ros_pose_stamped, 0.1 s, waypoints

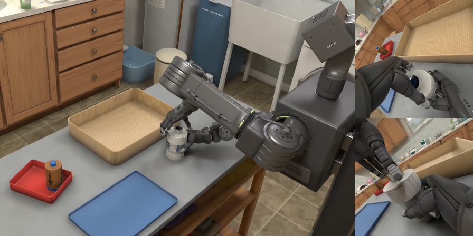R 503 25 846, 0 96 -28, 100 0 0, 57, tips 13 6 105, 18 75 105, 3 76 105, -10 77 102, -23 74 92. L 510 22 917, -10 -11 -99, -68 -72 15, 81, tips 13 10 103, 18 -89 104, 4 -89 105, -11 -90 102, -23 -88 86. Base. Camera -211 1010 1800, 49 -67 -56, -76 -64 11
right_pose: {position: {x: 0.5032, y: 0.0255, z: 0.8464}, orientation: {x: -0.563, y: -0.567, z: -0.426, w: 0.424}}
right_gripper: {position: 0.0569}
right_thumb: {thumb_x: 0.0128, thumb_y: 0.0057, thumb_z: 0.1046}
right_index: {index_x: 0.0177, index_y: 0.0746, index_z: 0.1053}
right_middle: {middle_x: 0.0033, middle_y: 0.0758, middle_z: 0.1054}
right_ring: {ring_x: -0.0103, ring_y: 0.0768, ring_z: 0.1021}
right_little: {little_x: -0.0233, little_y: 0.0741, little_z: 0.0918}
left_pose: {position: {x: 0.5099, y: 0.0217, z: 0.9172}, orientation: {x: 0.926, y: -0.370, z: -0.024, w: 0.071}}
left_gripper: {position: 0.0806}
left_thumb: {thumb_x: 0.0132, thumb_y: 0.0102, thumb_z: 0.1033}
left_index: {index_x: 0.0178, index_y: -0.0887, index_z: 0.1042}
left_middle: {middle_x: 0.0038, middle_y: -0.0895, middle_z: 0.1054}
left_ring: {ring_x: -0.0109, ring_y: -0.0900, ring_z: 0.1025}
left_little: {little_x: -0.0234, little_y: -0.0880, little_z: 0.0857}
base: {forward: 0.0000, left: 0.0000, turn_left: 0.000}

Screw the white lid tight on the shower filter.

right_pose: {position: {x: 0.5031, y: 0.0257, z: 0.8465}, orientation: {x: -0.563, y: -0.567, z: -0.427, w: 0.422}}
right_gripper: {position: 0.0420}
right_thumb: {thumb_x: 0.0143, thumb_y: 0.0428, thumb_z: 0.0966}
right_index: {index_x: 0.0171, index_y: 0.0550, index_z: 0.1045}
right_middle: {middle_x: 0.0038, middle_y: 0.0653, middle_z: 0.1043}
right_ring: {ring_x: -0.0104, ring_y: 0.0711, ring_z: 0.1027}
right_little: {little_x: -0.0230, little_y: 0.0714, little_z: 0.0924}
left_pose: {position: {x: 0.5071, y: 0.0216, z: 0.9038}, orientation: {x: 0.997, y: 0.031, z: 0.001, w: 0.069}}
left_thumb: {thumb_x: 0.0131, thumb_y: 0.0104, thumb_z: 0.1039}
left_index: {index_x: 0.0187, index_y: -0.0883, index_z: 0.1044}
left_middle: {middle_x: 0.0038, middle_y: -0.0896, middle_z: 0.1054}
left_ring: {ring_x: -0.0109, ring_y: -0.0902, ring_z: 0.1024}
left_little: {little_x: -0.0234, little_y: -0.0881, little_z: 0.0857}
base: {forward: 0.0000, left: 0.0002, turn_left: 0.000}
